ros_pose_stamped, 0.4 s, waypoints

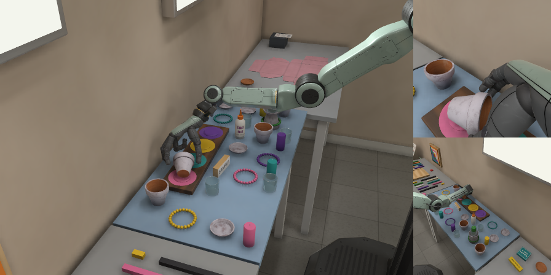R 744 340 889, -26 45 -86, 87 48 -1, 91, tips 20 1 149, 31 111 150, 8 112 150, -14 50 73. Base. Camera 151 1353 1699, 38 -77 -52, -90 -44 -1
pose: {position: {x: 0.7442, y: 0.3400, z: 0.8887}, orientation: {x: -0.490, y: -0.829, z: -0.134, w: 0.233}}
gripper: {position: 0.0909}
thumb: {thumb_x: 0.0200, thumb_y: 0.0015, thumb_z: 0.1488}
index: {index_x: 0.0307, index_y: 0.1111, index_z: 0.1498}
middle: {middle_x: 0.0079, middle_y: 0.1118, middle_z: 0.1496}
ring: {ring_x: -0.0136, ring_y: 0.0496, ring_z: 0.0726}
base: {forward: 0.0000, left: 0.0000, turn_left: 0.000}

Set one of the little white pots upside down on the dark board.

pose: {position: {x: 0.7435, y: 0.3409, z: 0.8920}, orientation: {x: -0.493, y: -0.835, z: -0.121, w: 0.211}}
gripper: {position: 0.0944}
thumb: {thumb_x: 0.0202, thumb_y: 0.0000, thumb_z: 0.1488}
index: {index_x: 0.0307, index_y: 0.1129, index_z: 0.1497}
middle: {middle_x: 0.0079, middle_y: 0.1131, middle_z: 0.1495}
ring: {ring_x: -0.0136, ring_y: 0.0486, ring_z: 0.0786}
base: {forward: 0.0001, left: 0.0000, turn_left: 0.000}
